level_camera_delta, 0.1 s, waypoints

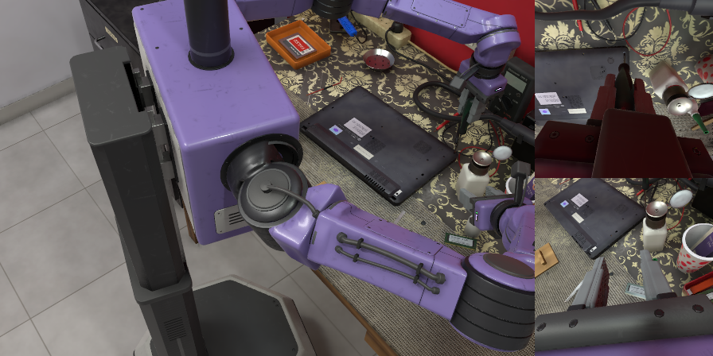R 404 918 696, -9 58 81, 99 0 11, 42. L 447 938 947, 0 100 0, 46 0 -89, 23. Base. Camera 1096, 0 78 63, 100 1 0

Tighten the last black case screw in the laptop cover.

R501500501500500500500 L500496500500499500477 B500500499
